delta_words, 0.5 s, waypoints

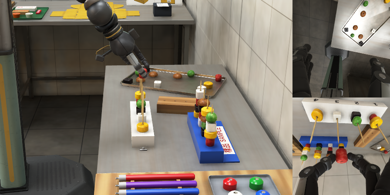R -12 503 1490, 55 83 11, -19 0 98, 23, tips 0 -20 144, 23 106 126, 0 20 147, -23 33 146. L -41 312 2143, 0 100 0, 19 0 -98, 126, tips 0 76 145, 23 -74 147, 0 -74 147, -23 -74 147. Base. Camera 717, 0 37 93, 100 0 0

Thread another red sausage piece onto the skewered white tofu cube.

R left 1 down 7 near 4 tipaway 0 close 15t500502499i500500500m500497499r500501501 L right 0 B500500500
